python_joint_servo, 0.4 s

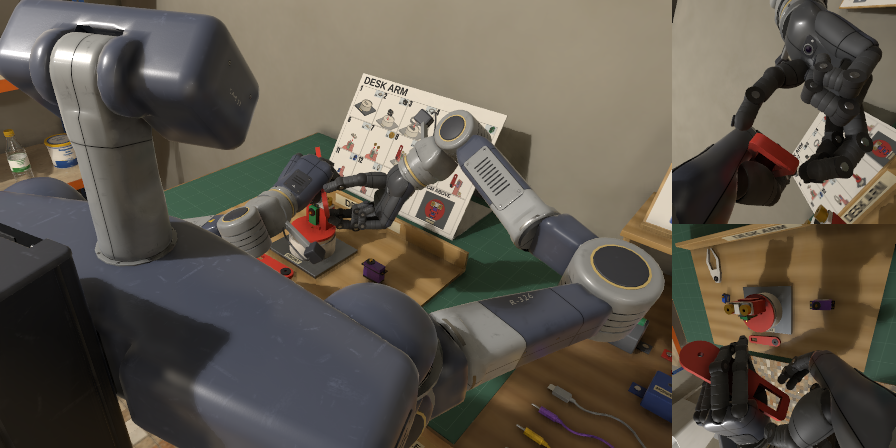R joints 37 98 -78 81 137 -81 100, 445 0 223, -48 87 -14, 26 -1 -97, 50, tips 15 14 125, 24 79 125, 6 79 125, -10 40 66, -21 39 59. L joints 28 61 -81 124 -22 -83 50, 525 52 206, 85 12 -51, -52 30 -80, 0, tips 17 -53 119, 24 -54 126, 5 -47 122, -9 -43 54, -22 -42 50. Torso joints 458. Base. Camera -221 -310 657, 76 35 -55, 43 -90 3
right.servo_j([0.651, 1.717, -1.368, 1.406, 2.397, -1.407, 1.742])
right.gripper.move(0.050)
right.move_thumb(0.015, 0.014, 0.125)
right.move_index(0.024, 0.079, 0.125)
right.move_middle(0.006, 0.079, 0.125)
right.move_ring(-0.010, 0.040, 0.066)
right.move_little(-0.021, 0.039, 0.059)
left.servo_j([0.495, 1.067, -1.421, 2.156, -0.392, -1.442, 0.868])
left.gripper.move(0.000)
left.move_thumb(0.017, -0.053, 0.119)
left.move_index(0.024, -0.054, 0.126)
left.move_middle(0.005, -0.047, 0.122)
left.move_ring(-0.009, -0.043, 0.054)
left.move_little(-0.022, -0.042, 0.050)
torso.move(0.458)
base.move(0.000, 0.000, 0.000)

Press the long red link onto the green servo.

right.servo_j([0.644, 1.714, -1.368, 1.430, 2.391, -1.383, 1.764])
right.move_thumb(0.015, 0.014, 0.124)
right.move_index(0.023, 0.079, 0.126)
right.move_middle(0.006, 0.080, 0.125)
right.move_ring(-0.010, 0.040, 0.067)
left.servo_j([0.495, 1.067, -1.420, 2.156, -0.392, -1.443, 0.867])
left.move_thumb(0.022, -0.080, 0.100)
left.move_index(0.019, -0.033, 0.116)
left.move_middle(0.005, -0.037, 0.117)
left.move_ring(-0.010, -0.044, 0.055)
left.move_little(-0.022, -0.042, 0.051)
